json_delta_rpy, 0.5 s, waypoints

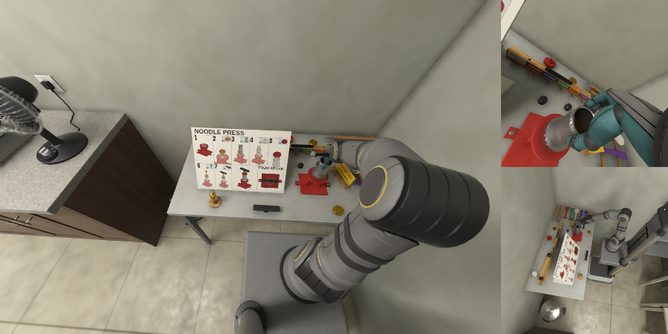R 455 -127 182, 0 1 -100, 92 -39 0, 44, tips 13 11 104, 18 67 106, 3 68 106. Base. Head 3 54. Camera 13 162 737, 59 3 -81, 5 -100 0

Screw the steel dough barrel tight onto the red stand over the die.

{"arm": {"position": {"x": 0.6, "y": -1.4, "z": 0.8}, "rotation": {"roll": -0.3, "pitch": 0.1, "yaw": -37.7}, "grip": 0.36, "thumb": {"thumb_x": 0.8, "thumb_y": 20.8, "thumb_z": -2.9}, "index": {"index_x": -0.3, "index_y": -13.4, "index_z": -2.1}, "middle": {"middle_x": 0.4, "middle_y": -10.1, "middle_z": -2.2}}, "base": {"forward": -0.1, "left": 0.1, "turn_left": 0.0}, "head": {"pan": -0.1, "tilt": -0.1}}
